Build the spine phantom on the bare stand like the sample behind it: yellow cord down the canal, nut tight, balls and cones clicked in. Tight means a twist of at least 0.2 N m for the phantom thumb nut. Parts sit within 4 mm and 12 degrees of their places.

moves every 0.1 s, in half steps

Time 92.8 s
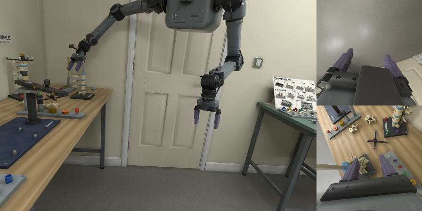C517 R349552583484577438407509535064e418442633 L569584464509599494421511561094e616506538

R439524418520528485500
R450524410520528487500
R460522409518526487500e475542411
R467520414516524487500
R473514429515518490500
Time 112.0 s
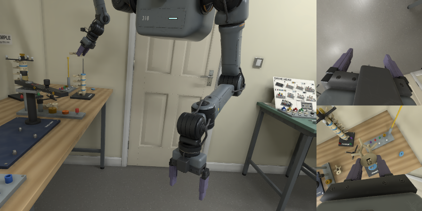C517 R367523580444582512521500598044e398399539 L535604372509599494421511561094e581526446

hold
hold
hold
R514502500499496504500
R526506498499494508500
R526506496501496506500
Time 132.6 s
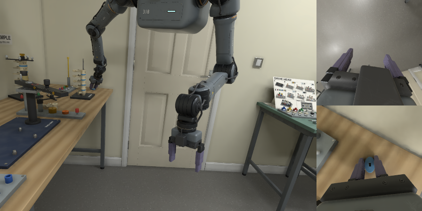C517 R368595643459582540570500571030e398478568 L534595392509599494421511560094e580517467

R509452478500504500500
R514440458500510500500
R525440438500512500500
R534440426500514500500
R535438424500514500500
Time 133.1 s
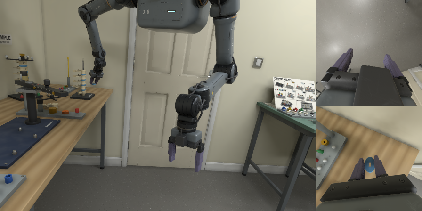C517 R374580630463582544576500565030e386454567 L534595392509599494421511560094e580517467

R533436424500514498500
R531436425498514498500
R531438425498514500500
R533438424500514500500
R531436425500516500500
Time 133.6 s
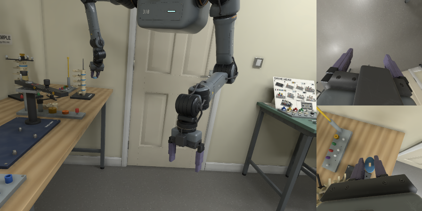C517 R383562610469582548584500554030e386429568 L534595392509599494421511560094e580517467

R529436425500516500500
R527434425500514500500
R525434424500514500500
R519432424500514500500
R509432426500516498500
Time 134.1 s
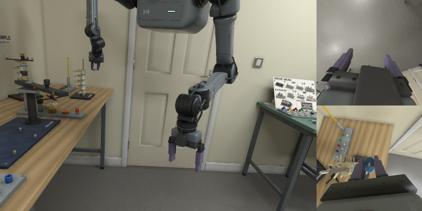C517 R390544589475582552591500542030e391411569 L534595392509599494421511560094e580517467

R490430431500516498500
R471430440500516500500
R451438457502518502500
R437450473502516500500
R441464484500512500500
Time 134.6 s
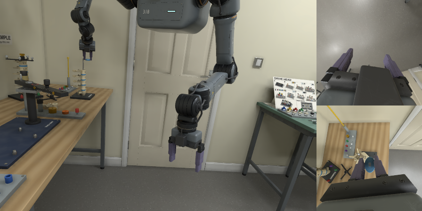C517 R380527575484582555596500529030e396402569 L534595392509599494421511560094e580517467

R456478490500510500500
R475490496
hold
hold
hold
hold
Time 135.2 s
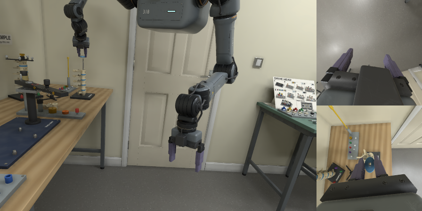C517 R374524573486582555597500524030e396402569 L534595392509599494421511560094e580517467

hold
hold
R493500523
R488502544
R488502542
R492504527
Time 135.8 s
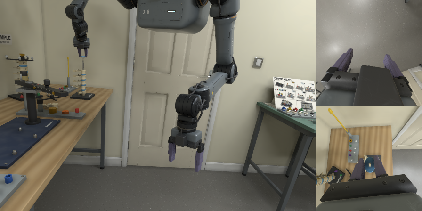C517 R372524581486582555597500524030e398400569 L534595392509599494421511560094e580517467

R496506513
R501508504
R500506500
hold
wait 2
R502502500
